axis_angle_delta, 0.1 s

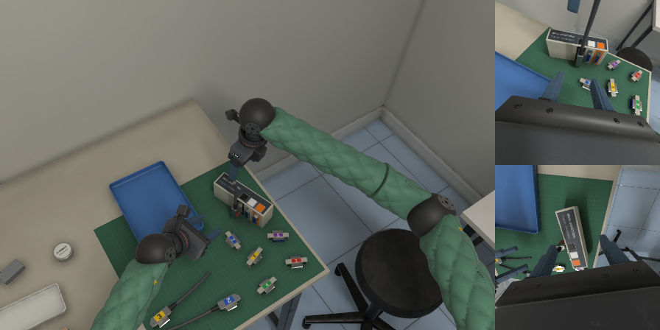R 914 -376 957, 10 11 -99, 15 -98 -9, 80. L 861 -200 914, 11 -81 -58, -99 -11 -4, 50. Camera 386 155 2022, 40 -42 -82, -69 -72 3

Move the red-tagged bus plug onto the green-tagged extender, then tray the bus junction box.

right position: 1.1 1.9 -3.3; rotation: -0.76 0.65 0.00 6.5
left position: 0.2 -2.4 -2.5; rotation: -0.71 0.53 0.47 4.2
